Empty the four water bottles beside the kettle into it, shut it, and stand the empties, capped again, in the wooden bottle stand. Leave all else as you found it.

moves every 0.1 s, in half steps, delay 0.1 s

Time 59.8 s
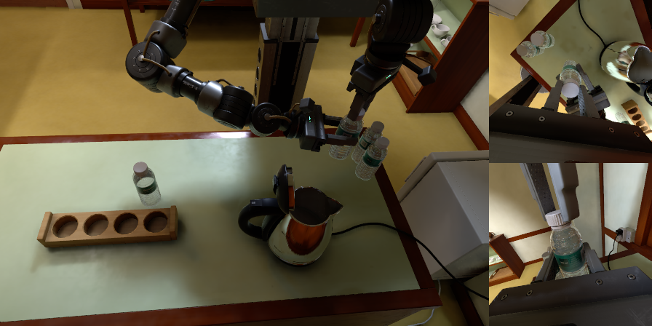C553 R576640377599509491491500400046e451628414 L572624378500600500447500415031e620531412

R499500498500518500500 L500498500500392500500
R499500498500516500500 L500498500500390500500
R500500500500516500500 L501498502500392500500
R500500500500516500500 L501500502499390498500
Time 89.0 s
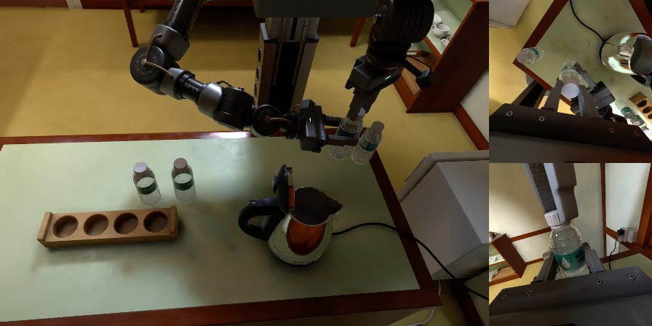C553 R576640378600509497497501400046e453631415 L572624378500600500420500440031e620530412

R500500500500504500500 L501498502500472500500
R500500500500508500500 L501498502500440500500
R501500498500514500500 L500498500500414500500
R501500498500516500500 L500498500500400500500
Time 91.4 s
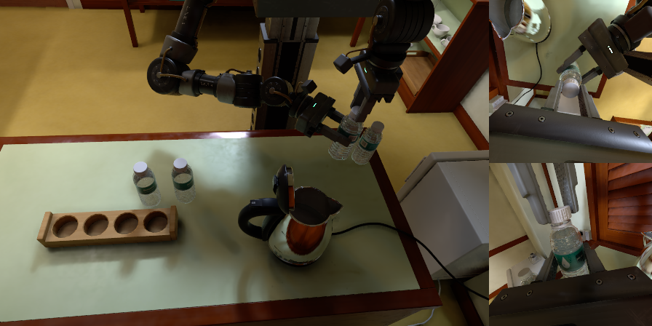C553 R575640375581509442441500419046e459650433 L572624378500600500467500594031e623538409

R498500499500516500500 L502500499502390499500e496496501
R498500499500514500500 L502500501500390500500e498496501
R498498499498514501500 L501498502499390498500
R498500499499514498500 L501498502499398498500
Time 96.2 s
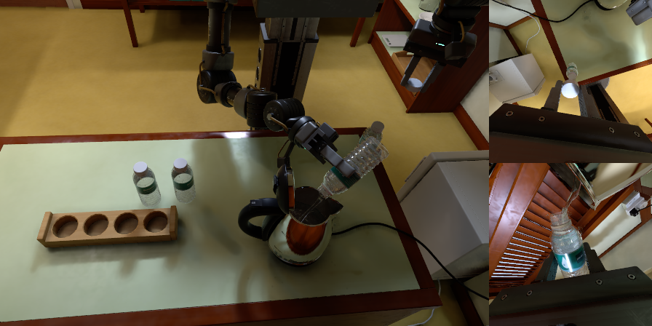C553 R563628337557494418554577533046e489661440 L601612388501600500411500546031e651526420

R500498500501500498500
hold
hold
hold
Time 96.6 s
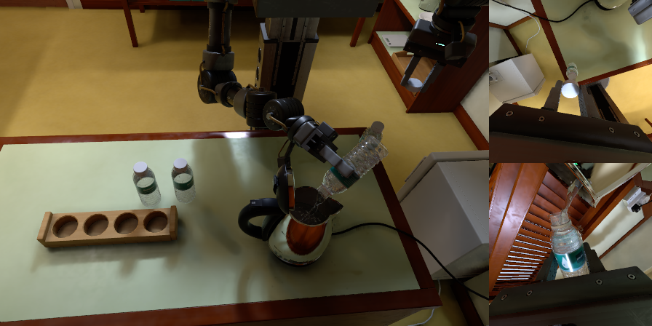C553 R563628337557494418555576533046e490661440 L601612388501600500411500546031e651526420

hold
hold
hold
hold
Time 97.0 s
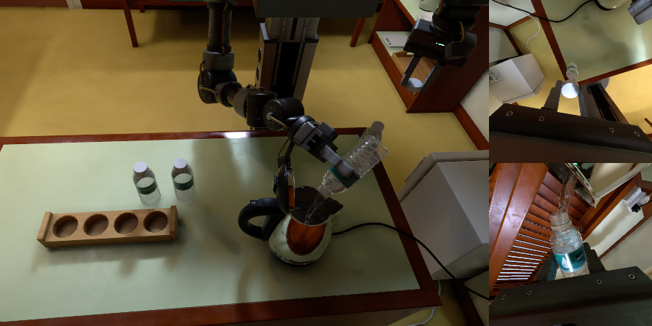C553 R563628337557494418555576533046e490661440 L601612388501600500411500546031e651526420

hold
R500498500500500500506
hold
hold
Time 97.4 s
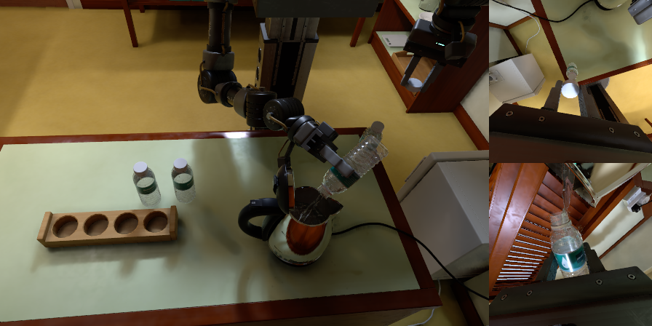C553 R563628337557494418555576533046e490661440 L601612388501600500411500546031e651526420

R500500500491500513500
R500500500477502531500
R498500501463504554500
R498500501449506572500
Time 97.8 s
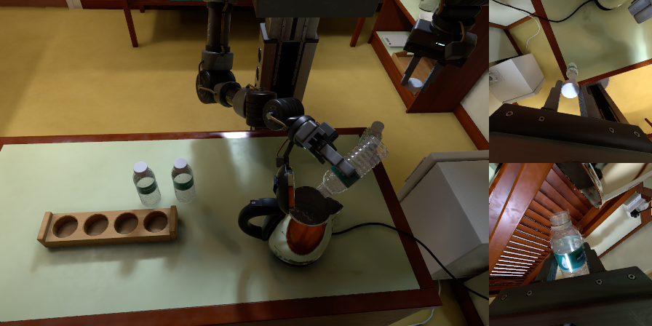C553 R563628337557494418537591520046e486660438 L601612388501600500411500546031e651526420

R500500500440506585500
R500500500437506588500
R500500500442506584500
R500500500446506577500
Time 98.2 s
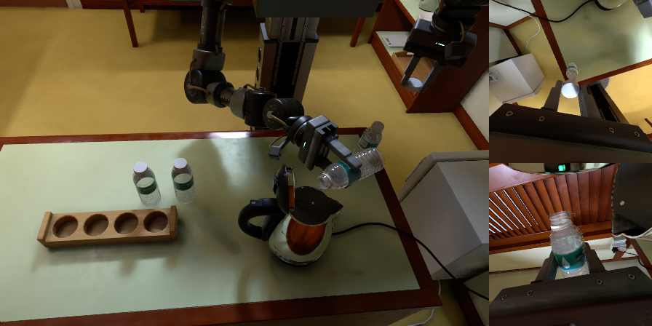C553 R563628337557494418483597481046e479656433 L601612388501600500411500546031e651526420

R502502506461502556500
R504504514477500531500
R507508527487498520500
R513514540484494525500
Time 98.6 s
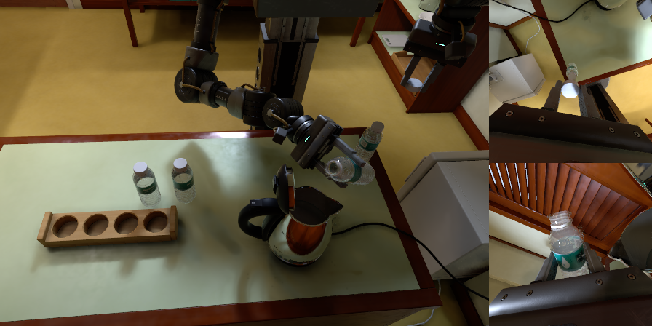C553 R564629340558495419450576459046e475655432 L601612388501600500411500546031e651526420

R516516550481492530500
R517518553480492532500
R517518553480492532500
R517520553480492532500
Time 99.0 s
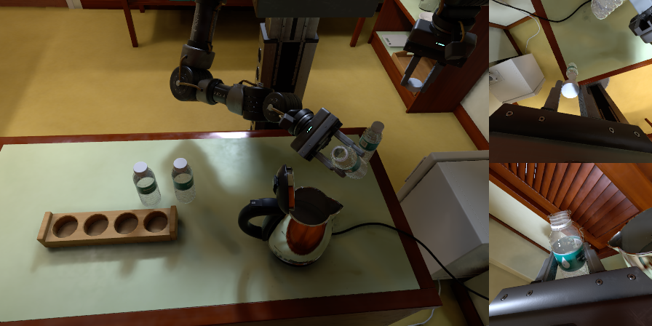C553 R567632350563497422438559448046e470655435 L601612388501600500411500546031e651526420

R517520553480492532500
R517520555480492532500
R517520553480492532500 L491502496500496500500
R517520553480492532500 L475506490500492500500
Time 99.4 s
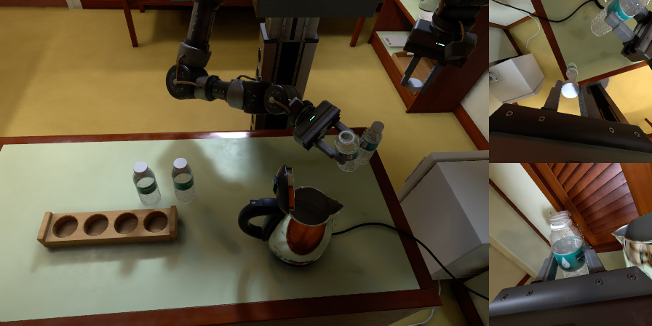C553 R571637361567502426430534437046e468656438 L601612388501600500411500546031e651526420

R516520552480492532500 L450514483500484500500
R514520552479492531500 L422522472500474500500
R512516542484494525500 L403528464498466501500
R508512529488496518500 L397528464498466501500e402530469
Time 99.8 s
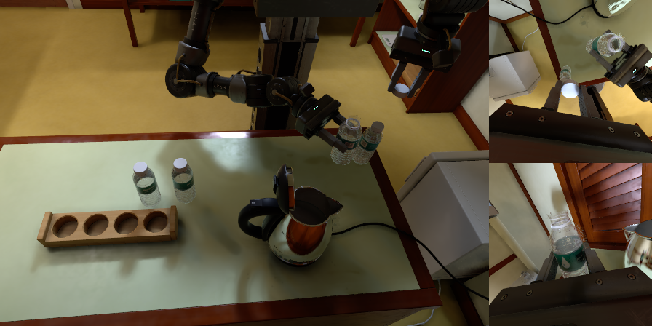C553 R574641373571508430429505430046e467658442 L586616383500600501404500529031e637531413

R504504515494496510500 L415522471498472501500e418524479
L443516480498480501500e442518487
L470510488499488502500e469510494
Le489502499
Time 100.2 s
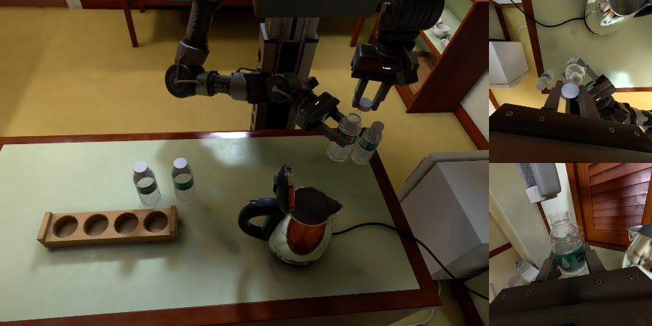C553 R575642375571509431430500428046e467658442 L572620378500600500401500514031e623534410

L500500500
L501498502500500500500
hold
hold
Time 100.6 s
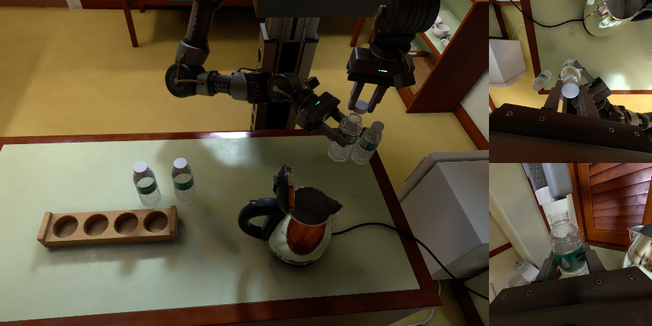C553 R575642375571509431430500428045e467658442 L572620378500600500401500513031e623534410

hold
hold
hold
hold
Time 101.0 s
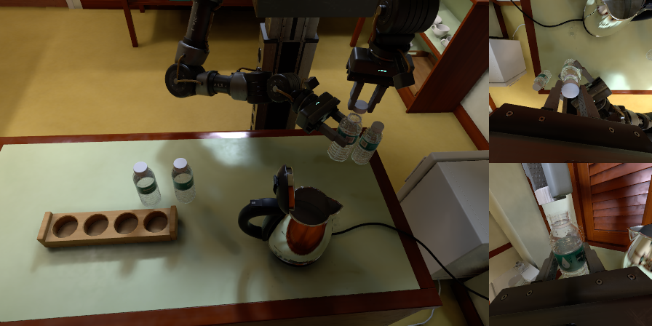C553 R575642375571509431430500428045e467658442 L572620378500600500401500513031e623534410

hold
hold
L499504498
L499510498
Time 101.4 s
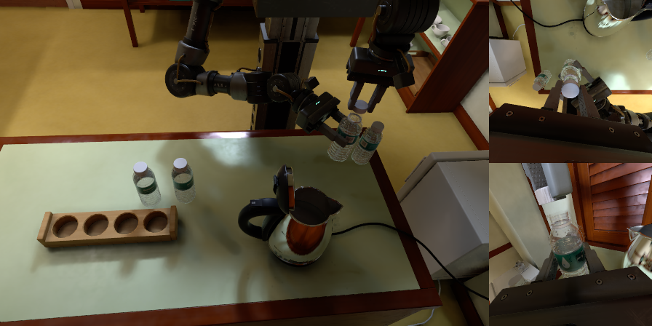C553 R575642375571509431430500428045e467658442 L572620378500600500401500513031e623534410

L499516498
L499520498
L499520498
L500516500
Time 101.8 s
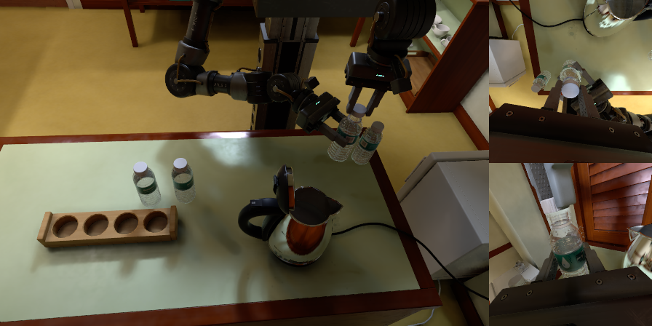C553 R575642375571509431430500428045e467658442 L572624377500600500401500513031e622537409

L501510502
L500506500500508500500
R501500502500496500500 L502504499500544500500
R502498501500492500500 L502504499500584500500
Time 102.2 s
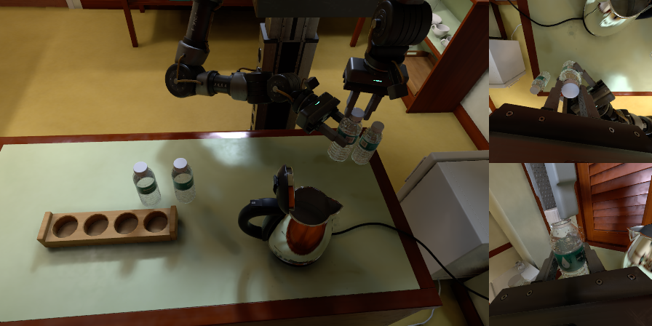C553 R575642375571509431430500428045e466658441 L572626377500600501402500519031e622538409

R501496502500488500506 L500502500498604501500
R501496502500488500500 L500502500498608501500e487474512
R501496502500488500500 L500502500499610498500
R501496502499488498500 L502502499499610498500
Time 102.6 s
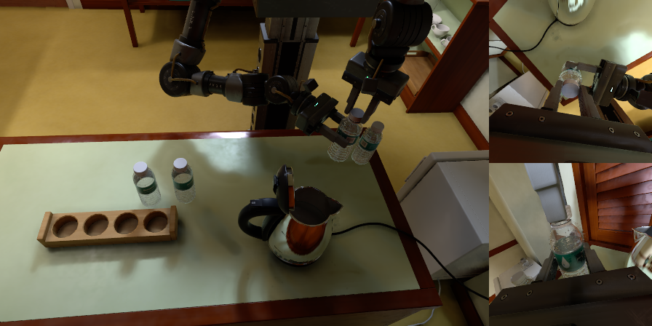C553 R575642375577510437436500423045e462654437 L572626377499600501441499580031e620533411

R499496502498488501500 L502502499498610501500e485476512
R501496502498488501500 L502502499498608501500
R501496504500488500500 L502502499498610499500
R499498504500488500500 L502502499498610499500
